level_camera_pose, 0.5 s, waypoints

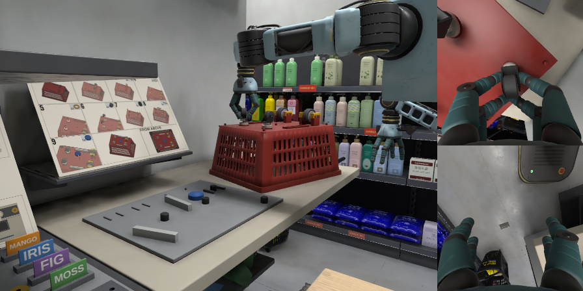R 650 257 1215, 0 100 0, -85 0 -52, 112, tips 19 -66 131, 19 66 131, -19 66 131, -19 -66 131. L 96 87 1167, 0 100 0, -95 0 31, 19, tips 19 18 130, 19 -17 130, -19 -6 126, -19 4 126. Base. Camera 303, 0 17 99, 100 0 0
R662564554500600500415500448112t500500500i500500500m500500500r500500500 L524522542500600500405500531019t500500500i500500500m500500500r500500500 B500500500

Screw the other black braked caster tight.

L527522538500600500487500599004t500471485i500541473m500526482r500474482
